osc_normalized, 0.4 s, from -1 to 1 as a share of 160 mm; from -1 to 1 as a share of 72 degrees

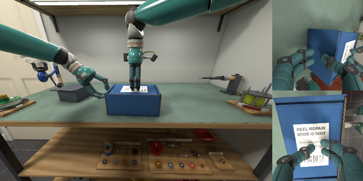R 572 3 895, 0 0 -100, -100 5 0, 12, tips 0 -14 145, 12 14 146, -12 15 147. L 598 144 855, 0 -71 -70, -2 -70 71, 13, tips 0 15 145, 12 -15 146, -12 -14 146. Base. Head 0 20. Camera 196 0 1012, 94 0 -34, 0 -100 0

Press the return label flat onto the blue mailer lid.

[0.009, 0.208, 0.104, 0.000, 0.000, 0.000, 0.77, 0.000, -0.009, 0.001, 0.000, 0.000, 0.000, 0.000, 0.000, 0.000, 0.000, 0.000, 0.000, 0.000, 0.000, 0.000, 0.79, 0.000, 0.000, 0.000, 0.000, 0.000, 0.000, 0.000, 0.000, 0.000, 0.000, 0.000, 0.000, 0.000, 0.000]
